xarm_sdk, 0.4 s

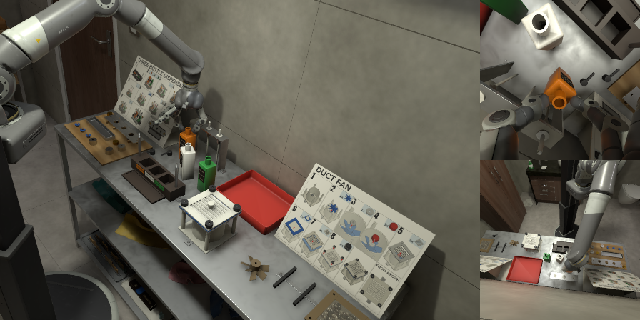R 552 -443 166, 0 0 -100, 4 100 0, 34, tips 0 -30 176, 30 125 157, 0 27 178, -30 125 156. Base. Camera -779 -708 978, 82 2 -57, 11 -99 13
arm.set_servo_cartesian([551.5, -442.8, 166.0, -180.0, 0.0, 177.7])
arm.set_gripper_position(187)
arm.move_thumb(0.0, -29.8, 176.1)
arm.move_index(30.3, 124.8, 157.0)
arm.move_middle(0.0, 27.0, 178.0)
arm.move_ring(-30.3, 125.1, 156.3)
base.move(0.0, 0.0, 0.0)

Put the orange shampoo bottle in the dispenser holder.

arm.set_gripper_position(20)
arm.move_thumb(0.0, -10.4, 171.3)
arm.move_index(30.3, 119.8, 161.5)
arm.move_middle(0.0, 1.4, 170.2)
arm.move_ring(-30.3, 119.0, 161.9)
